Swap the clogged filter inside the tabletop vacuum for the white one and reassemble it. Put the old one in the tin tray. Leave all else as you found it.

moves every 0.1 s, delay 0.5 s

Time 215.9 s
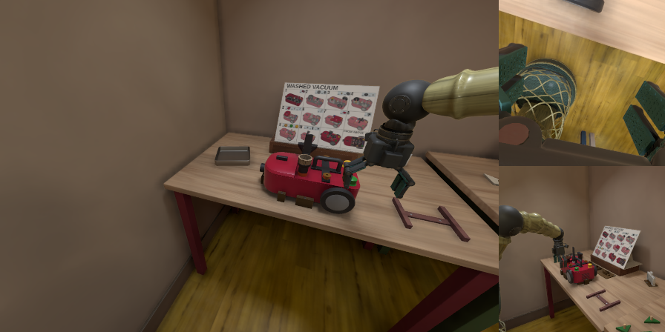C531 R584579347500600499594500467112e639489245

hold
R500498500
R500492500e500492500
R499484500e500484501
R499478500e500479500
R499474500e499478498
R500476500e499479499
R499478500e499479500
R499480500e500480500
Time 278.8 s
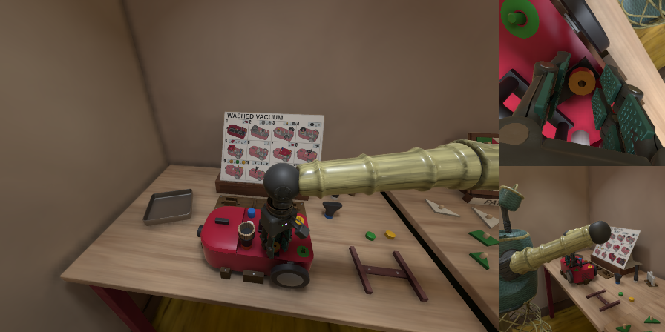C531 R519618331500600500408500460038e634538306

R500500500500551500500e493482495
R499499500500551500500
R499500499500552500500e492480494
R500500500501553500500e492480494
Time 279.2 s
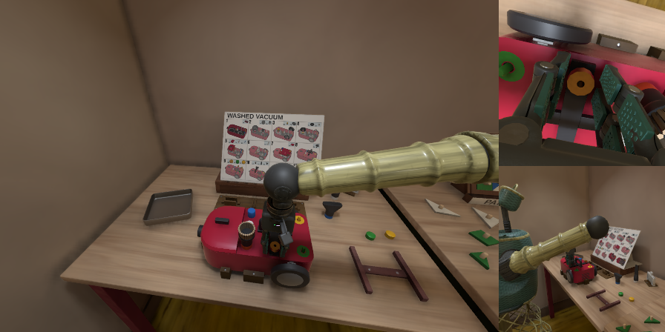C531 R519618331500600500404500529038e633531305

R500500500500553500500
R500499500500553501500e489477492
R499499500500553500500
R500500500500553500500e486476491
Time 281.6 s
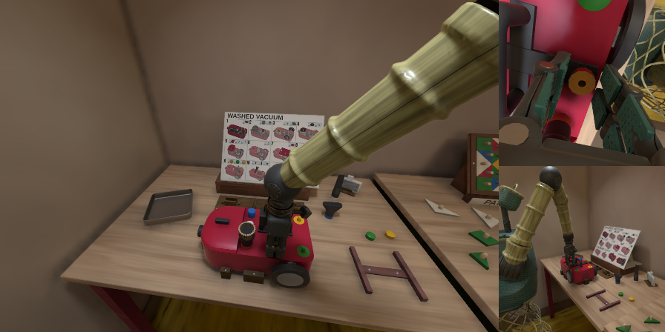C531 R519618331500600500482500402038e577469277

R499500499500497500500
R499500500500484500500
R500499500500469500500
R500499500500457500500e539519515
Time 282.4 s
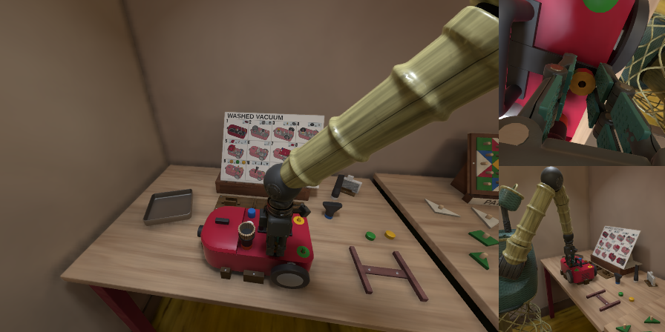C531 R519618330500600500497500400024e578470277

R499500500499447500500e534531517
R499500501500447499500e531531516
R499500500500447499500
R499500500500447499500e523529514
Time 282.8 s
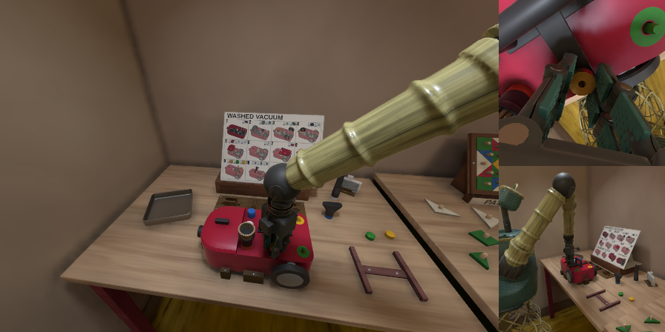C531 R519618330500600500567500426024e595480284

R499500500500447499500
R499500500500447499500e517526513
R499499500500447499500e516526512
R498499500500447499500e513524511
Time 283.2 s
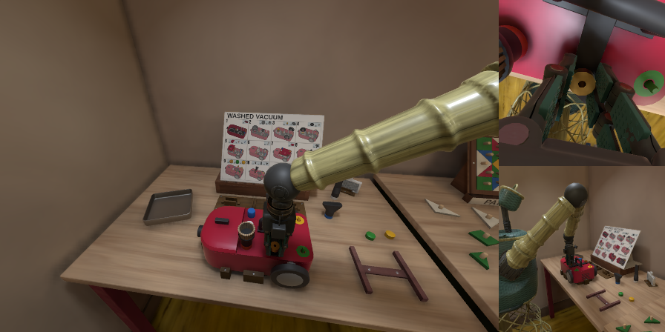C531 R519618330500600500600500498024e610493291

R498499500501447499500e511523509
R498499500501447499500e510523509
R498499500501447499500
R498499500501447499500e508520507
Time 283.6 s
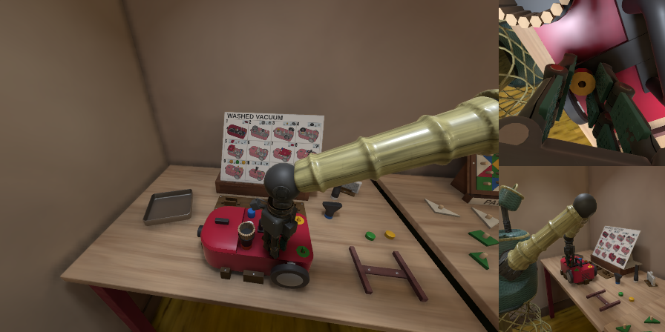C531 R519618331500600500570501571024e621506296

R498499500501447499500
R498499500501447500500e507520507
R498499500501448500500e507521507
R498499500501450500500
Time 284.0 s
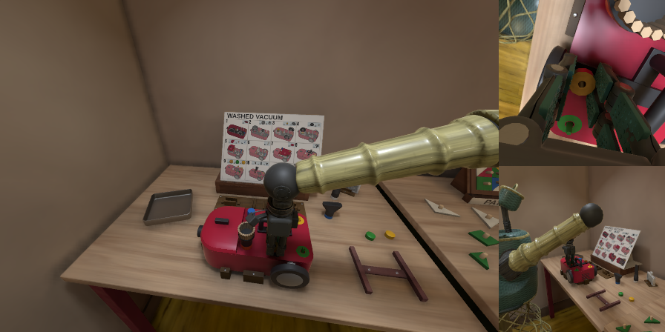C531 R519618331500600499487501599024e628519301

R498499500501450500500e505518505
R498499500501449500500
R498499500501450500500e505518505
R498499500501454500500
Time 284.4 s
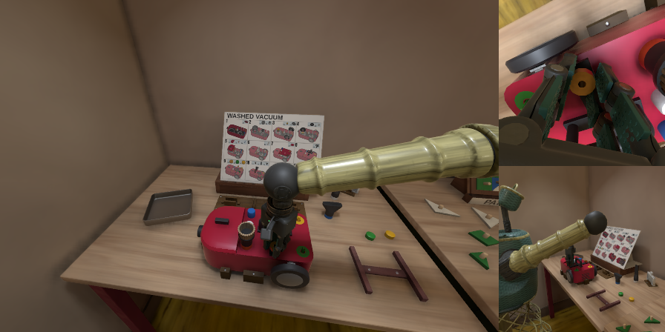C531 R519618331500600500426500567024e631526303

R498499500500460500514e502513504
R498499500500473500500
hold
R499499500501510500500
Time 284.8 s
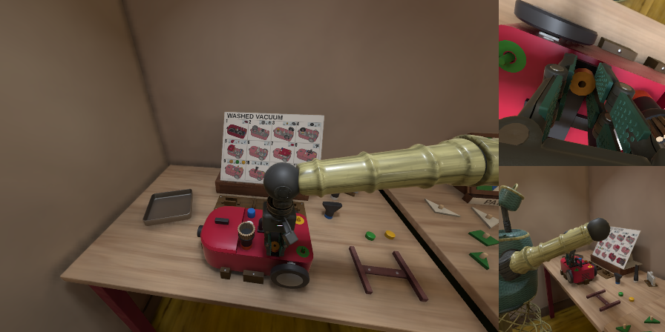C531 R519618331500600500400500496024e633534305

R500500499500527500500e499491497
R500500499500539501500
R500500500500547501500e495486496
R499500500500550500500e495484497
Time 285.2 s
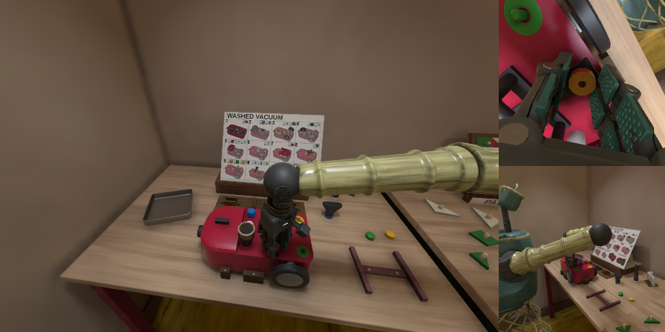C531 R519618331500600500414500449038e635540307

R499499500500550500500e494482496
R500500500500551500500e494481495
R500500499500551500500
R500500499500551500500e492480494
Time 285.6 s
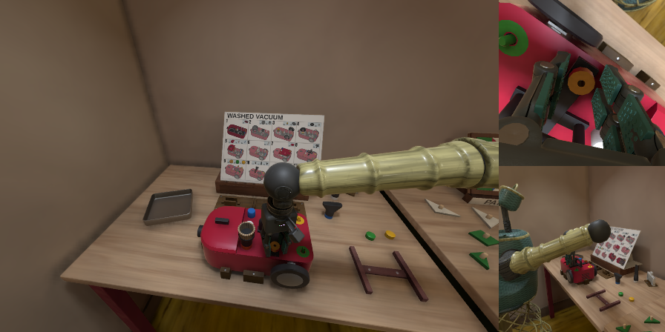C531 R519618331499600500400499492038e634536306

R499499500500551500500e493482494
R500499500500552500500e490480494
R500499500500553500500e490477493
R500499500500554500500e489477492
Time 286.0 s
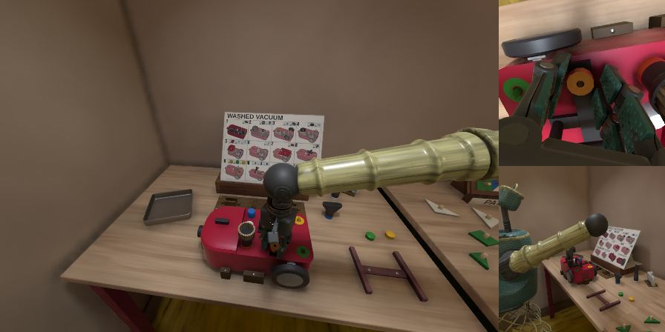C531 R519618331500600500423500564038e632529304

R500500500501553500500e488477492
R499500500501553500500
R499499500500553501500e485475490
R500499500500553501500e485476490
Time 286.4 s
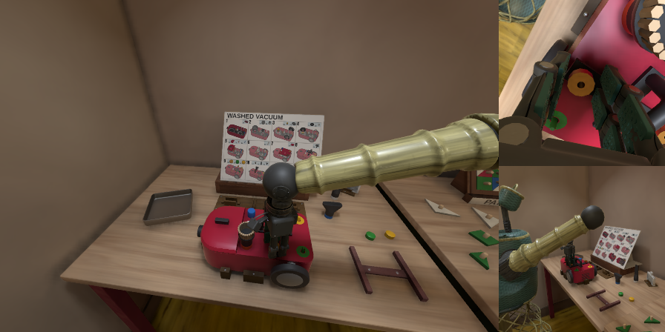C531 R519618331501600500492500600038e628520301

R501500500500553500500e483475489
R500500499500553500500
R499499499500554500500e477472487
R499499500500553500500
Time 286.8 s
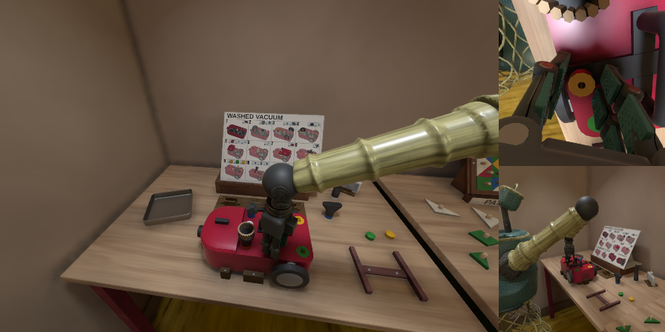C531 R519618331501600500566499575038e622509298

R500500500500552500500e473472487
R500499500500553500500
R500499500500553501500e468472484
R500499500501553500500e466473483
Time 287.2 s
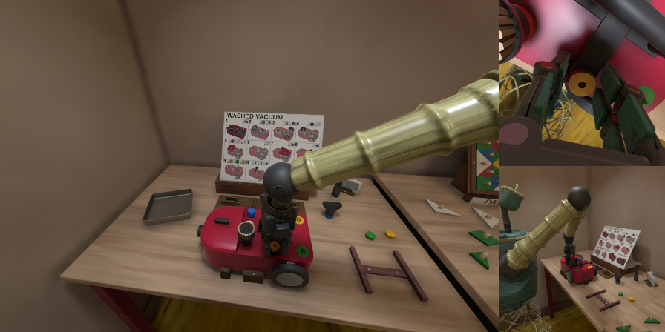C531 R519618330500600500600500503038e613497293

R500500500501553500500
R500500500500550500500e460476483
R499499500500543500500
R500499500500531500500e475487489
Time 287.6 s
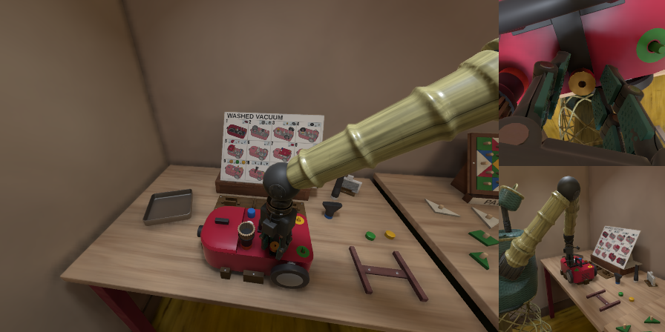C531 R519618331500600499563500422038e598482285

R500500500500515500500
hold
R501500500
hold
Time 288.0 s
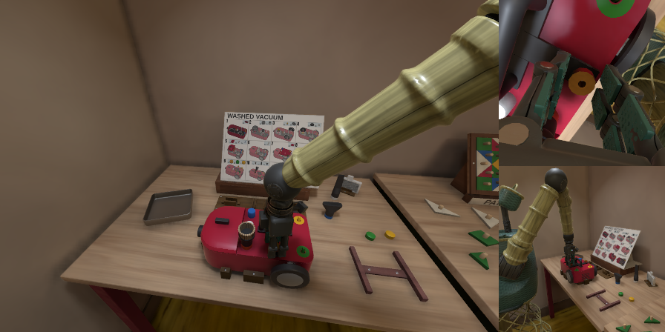C531 R519618331500600499501499400038e584473280

hold
R499500500500500500479
R499500500500497500500
R499500500500484500500
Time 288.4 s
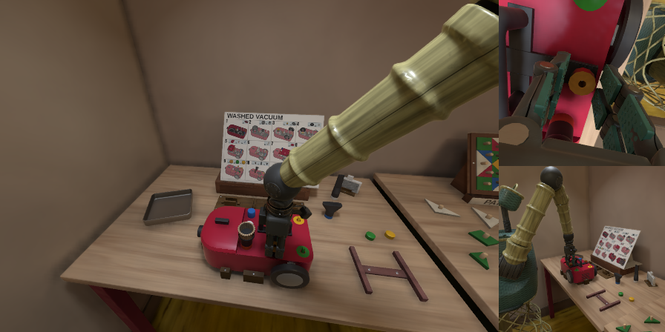C531 R519618331500600500480500402038e577470277

R499500499500469500500e528514511
R499500500500457500500
R500500500500449500500e543525518
R499500500500446500500
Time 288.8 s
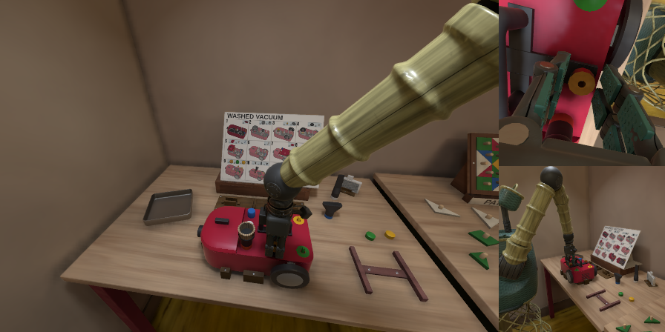C531 R519618331500600500480500402033e577470277

R499500500499446500500e540531519
R499500500499447500500e538532519
R499500500500447500500e534532517
R499500500500447500500
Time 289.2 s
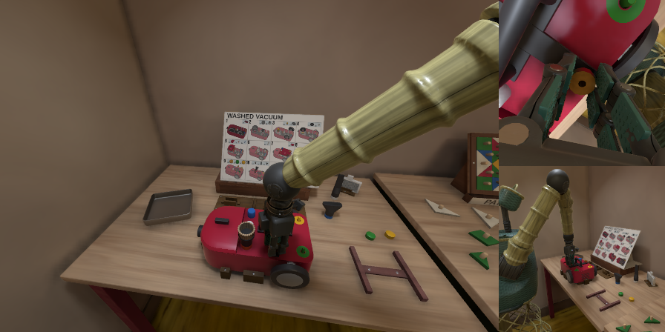C531 R519618330500600500531500405025e587475280

R499500501499447499500e526531515
R499500501500447499500
R499500501500446499500e521529513
R498500500500447499500
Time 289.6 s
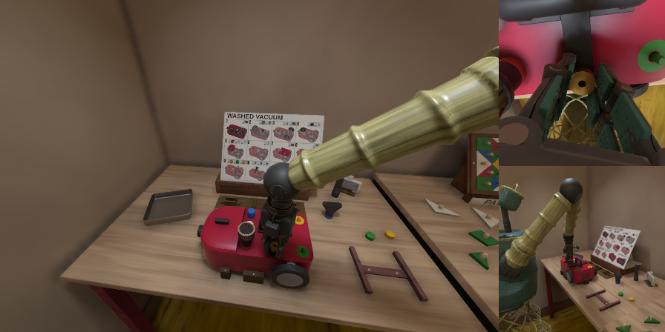C531 R519618330500600500591500458025e604487288

R498500500500447499500e516526512
R498500500500446499500
R498500501500447500490e513525510
R498500501500447500500e512525509
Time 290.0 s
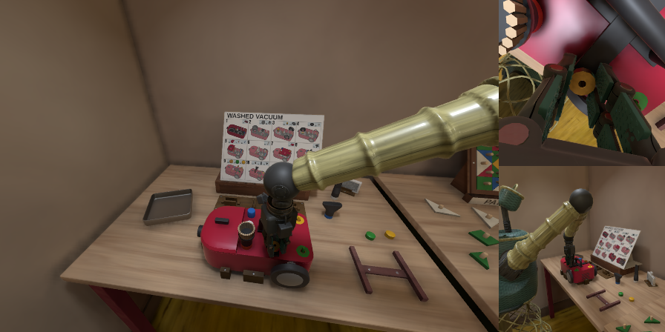C531 R519618331500600500589500546025e619503295

R498500501500447500500e510524509
R498500500500447500500e510523508
R498499500500447500500e509522507
R498499500500448500500e507520506
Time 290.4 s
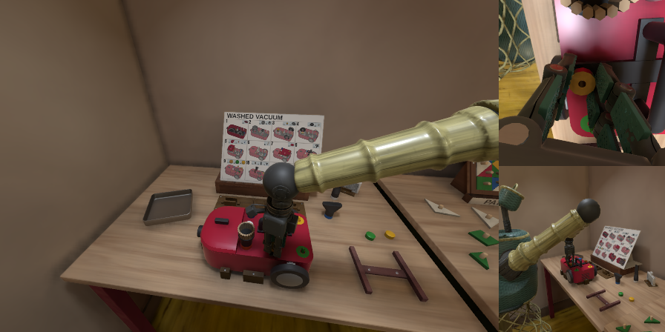C531 R519618330500600500537500593025e624512299

R498499500500448500500e506520506
R498498500500449500500e506519506
R498498500500449500500e505519506
R498497500500449500500e504517505
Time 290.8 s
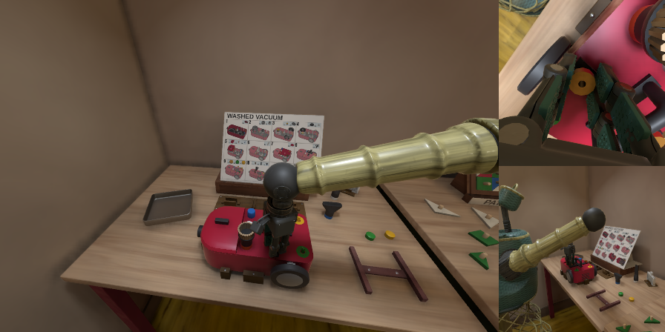C531 R519618331500600500459500591025e629522302

R498497500500449500500e505516504
R498496500501454500500e503515504
R498496500501460500500e503512503
R498496500501473500500e500506502
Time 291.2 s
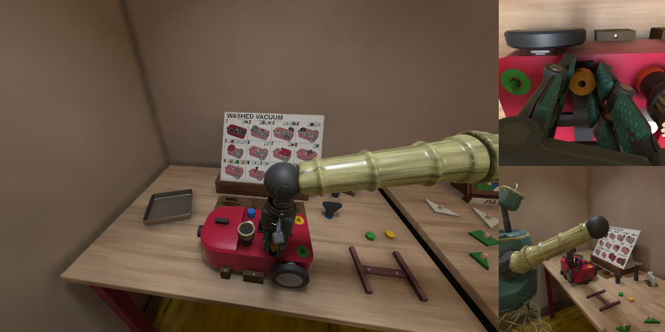C531 R519618331500600500406500535025e633531304

R498496500501489500500e499501501
hold
hold
R498497500501500500500
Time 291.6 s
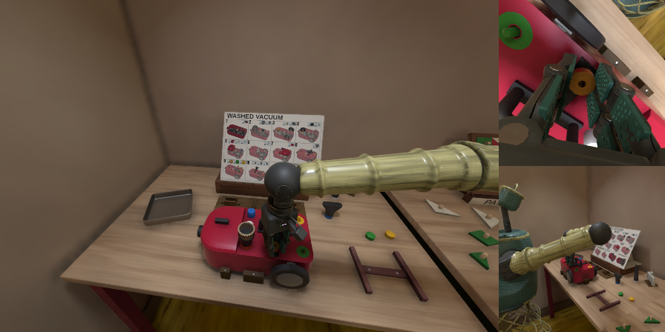C531 R519618331499600500407499464025e635539306

R498498500
R498499500
R498500500501501500513
hold
R499501500500503500500
R500500500500516500500
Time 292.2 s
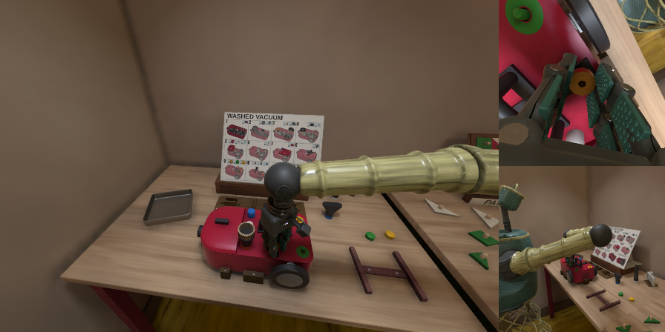C531 R519618331499600500414499449025e635542307

R500500500500531500500e496491498
R499500499500542500500
R499499500500549500500e495483496
R500499500500552500500e495483496
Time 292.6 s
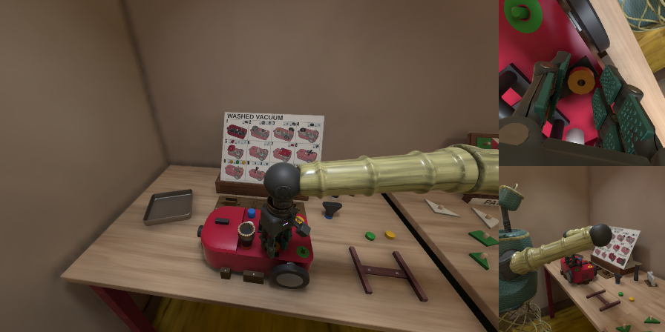C531 R519618331499600500414499450038e636541307

R500500500500552500500e494482495
R500500500500552500500e493481495
R500499500500553500500e493480494
R500499500500552500500e492479494
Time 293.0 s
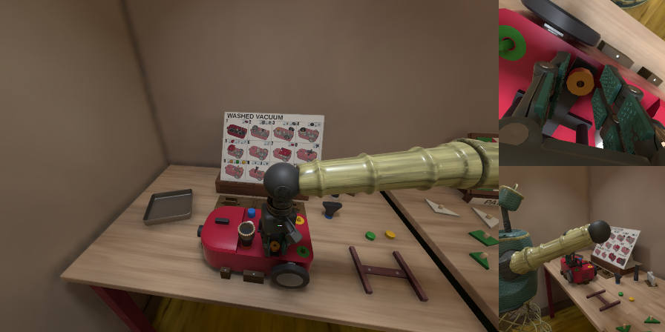C531 R519618331499600500400499498038e634537306

R500500499500552500500e491479494
R500500500501552500500e491479494
R499499500500552500500
R499499500500552500500e490478493
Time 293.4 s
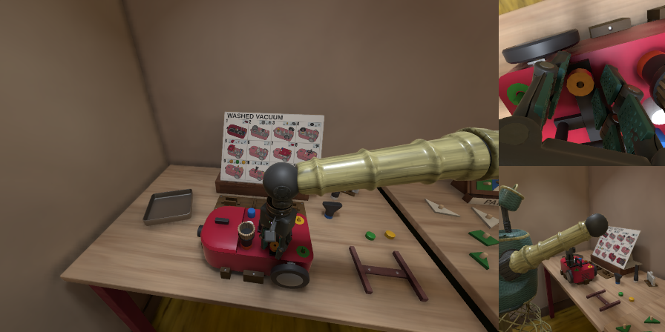C531 R519618331500600500429500571038e632529304

R500499500500551500500
R500500500500546501500e489480492
R500499500500537500500
R500500499500522500500e494491496
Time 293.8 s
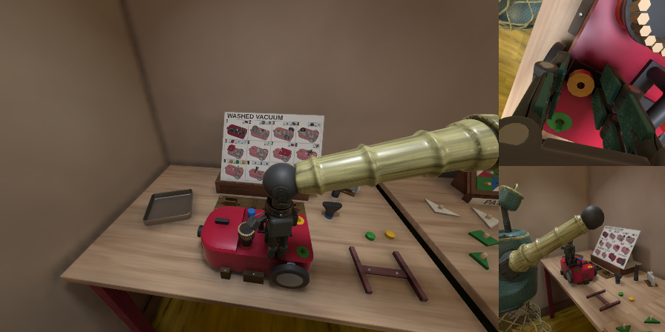C531 R519618331501600500501500600038e628520302

hold
hold
hold
R501500500
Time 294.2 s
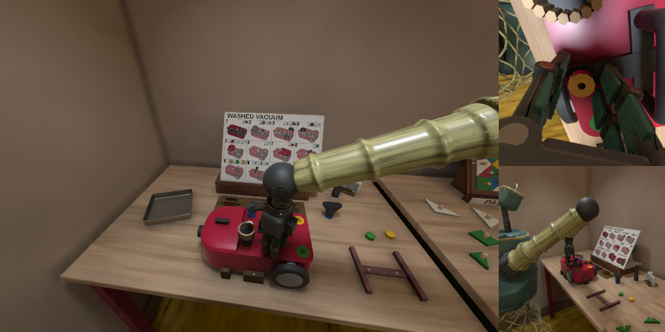C531 R519618331500600499572500570038e621508298

R502500500500499500480
hold
R500500500500497500500
R499500501500485500500
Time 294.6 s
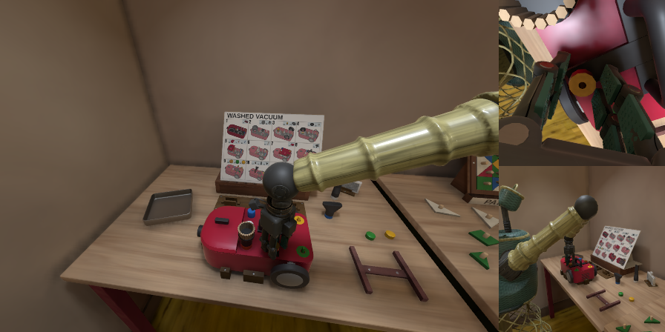C531 R519618331500600500576500565038e621507297

R499500501500470500500e508515506
R500500500500457500500e512521508
R499500500500450499490e512523509
R499500500500447499500
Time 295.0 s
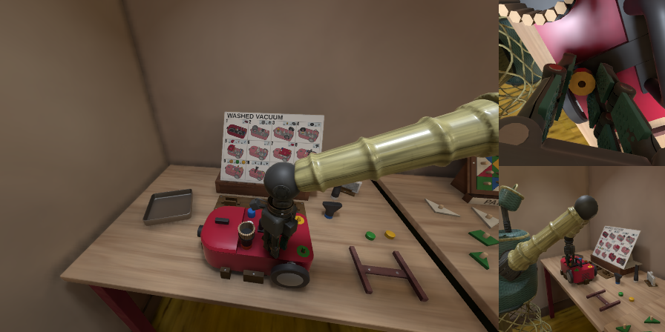C531 R519618331500600500575500566026e622508297

R499500500500448500500e510522508
R499499500500448500500e511522507
R499499500500448500500e509523507
R499498500500447500500
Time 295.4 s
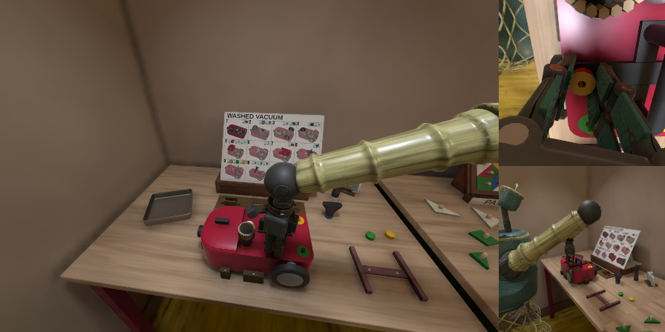C531 R519618331500600500524500597025e627516300

R499498500500447500500e507519505
R499498500500448500500e507520505
R500497500500447500500e507518504
R500497500501447500500e506517504
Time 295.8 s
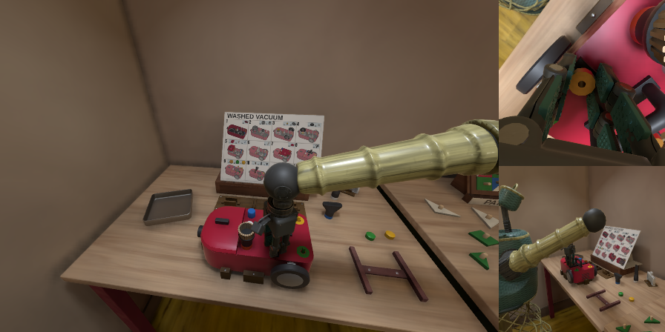C531 R519618331500600500456500590025e630523302

R499498500500449500500e505518505
R500499500500454499500
R500499500500462499500e502512503
R499499499500478500500
